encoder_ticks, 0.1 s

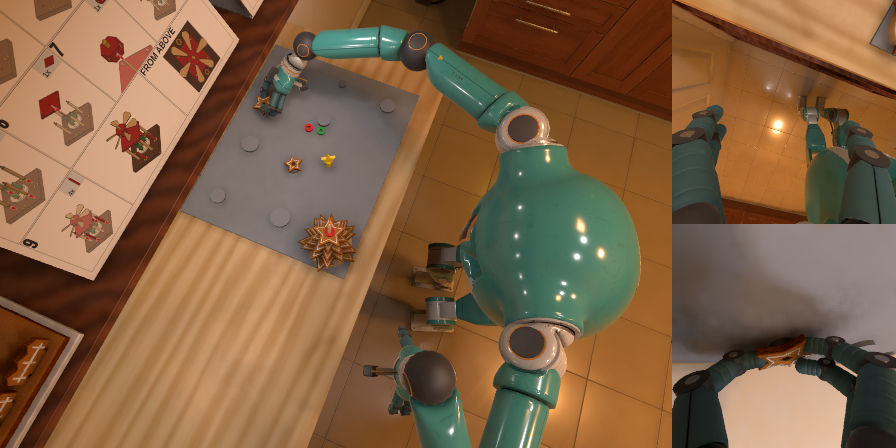R joints 94 69 -82 46 131 -45 -124, 742 -421 18, 56 32 -76, -33 93 14, 30, tips 0 -25 130, 12 24 131, -12 19 130. L joints 79 93 -11 130 -57 114 -22, 325 296 229, 1 1 -100, 0 -100 -1, 126, tips 0 75 145, 12 -74 147, -12 -74 147. Torso joints 396. Base. Camera 468 273 1058, 1 -31 -95, -100 -10 2
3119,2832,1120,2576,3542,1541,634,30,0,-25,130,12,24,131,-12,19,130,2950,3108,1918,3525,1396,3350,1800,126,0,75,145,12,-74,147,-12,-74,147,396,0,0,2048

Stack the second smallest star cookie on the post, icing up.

3119,2832,1120,2577,3542,1541,634,15,0,-23,129,12,19,129,-12,19,129,2950,3108,1918,3525,1396,3350,1800,126,0,75,145,12,-74,147,-12,-74,147,396,0,0,2048
